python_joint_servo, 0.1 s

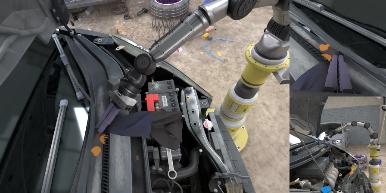R joints -19 37 35 44 65 16 105, 701 307 975, 69 50 -52, 60 -80 3, 2. Camera 528 547 1458, 5 -57 -82, -99 8 -11
arm.servo_j([-0.335, 0.637, 0.614, 0.768, 1.132, 0.277, 1.835])
arm.gripper.move(0.002)

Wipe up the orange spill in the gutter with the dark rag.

arm.servo_j([-0.317, 0.652, 0.606, 0.763, 1.125, 0.293, 1.831])
arm.gripper.move(0.000)
